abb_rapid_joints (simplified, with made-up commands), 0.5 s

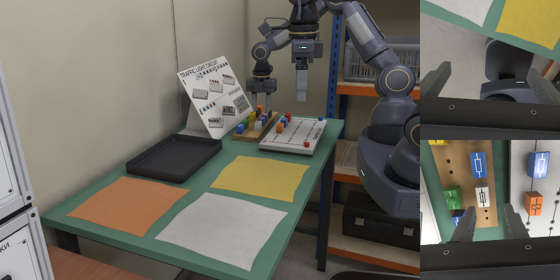R joints 5 33 -8 88 -19 56 100, 504 -319 111, 0 0 -100, -98 20 0, 40. L joints -30 2 -14 97 -19 86 19, 369 210 323, 0 0 -100, 0 -100 0, 110. Torso joints 495. Base. Camera 390 1112 550, 21 -91 -37, -98 -20 -4
T_ROB_R: MoveAbsJ [5.1,32.7,-7.5,88.4,-18.7,56.4,100.2], v10, fine, tool0;
T_ROB_R: g_MoveTo 39.7;
T_ROB_L: MoveAbsJ [-30.3,2.4,-13.7,97.3,-18.7,86.5,18.8], v10, fine, tool0;
T_ROB_L: g_MoveTo 110.0;
Set_torso [495.0];
Set_base [0.0,0.0,0.0];

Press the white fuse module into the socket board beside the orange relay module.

T_ROB_R: MoveAbsJ [7.6,40.4,-8.4,87.2,-18.6,49.1,99.2], v150, fine, tool0;
T_ROB_L: MoveAbsJ [-30.3,2.4,-13.7,97.4,-18.7,86.5,18.8], v10, fine, tool0;
Set_base [-0.1,0.0,0.0];
